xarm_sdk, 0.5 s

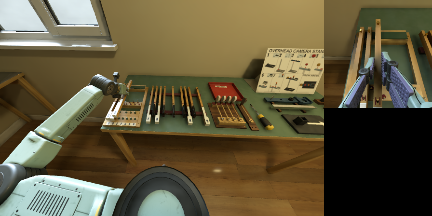R 796 224 85, 72 -5 -69, -7 -100 0, 14. Camera 236 -2 518, 69 -1 -73, -2 -100 0
arm.set_servo_cartesian([795.5, 224.2, 85.5, -179.7, -46.1, -4.2])
arm.set_gripper_position(98)

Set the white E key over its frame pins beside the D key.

arm.set_servo_cartesian([796.1, 224.1, 73.3, -179.7, -46.0, -4.2])
arm.set_gripper_position(57)
